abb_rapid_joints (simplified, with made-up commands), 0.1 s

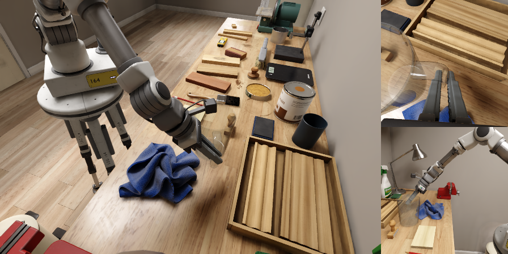R joints -11 48 10 87 52 29 89, 609 304 81, 25 58 -77, 90 -43 -3, 9. Torso joints 360. Camera 876 85 508, -64 33 -69, 43 90 3
MoveAbsJ [-10.5,47.8,9.8,87.4,52.1,29.0,88.8], v10, fine, tool0;
g_MoveTo 9.5;
Set_torso [360.4];

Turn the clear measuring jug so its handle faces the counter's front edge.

MoveAbsJ [-10.7,47.4,9.6,87.5,51.9,29.2,89.0], v20, fine, tool0;
g_MoveTo 0.0;
